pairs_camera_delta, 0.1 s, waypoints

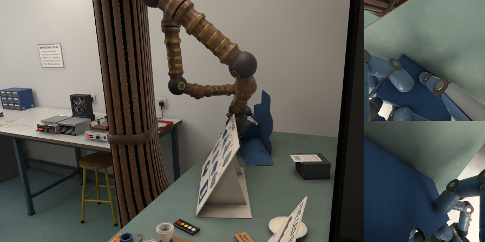R 334 76 1835, 20 47 86, -26 -82 50, 15, tips 0 0 178, 34 0 132, 0 35 132, -34 0 133. L 369 72 1874, 8 96 -28, 16 26 95, 19, tips 0 0 179, 34 0 132, 0 -39 124, -100 0 179. Base. Camera 629, -5 -96 -27

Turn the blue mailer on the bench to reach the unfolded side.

R: position x=+4 y=+1 z=+2 rotation rx=+0.1 ry=-0.3 rz=+1.0 thumb thumb_x=+0 thumb_y=+1 thumb_z=+0 index index_x=+0 index_y=+0 index_z=+1 middle middle_x=+0 middle_y=-1 middle_z=+0 ring ring_x=+0 ring_y=+0 ring_z=+1 | L: rotation rx=-0.8 ry=+9.6 rz=+3.0 grip=-4 thumb thumb_x=+0 thumb_y=+0 thumb_z=+0 index index_x=-1 index_y=+0 index_z=+1 middle middle_x=+0 middle_y=+4 middle_z=+8 ring ring_x=+0 ring_y=+0 ring_z=+0 | base forward=+0 left=+0 turn_left=+0.0
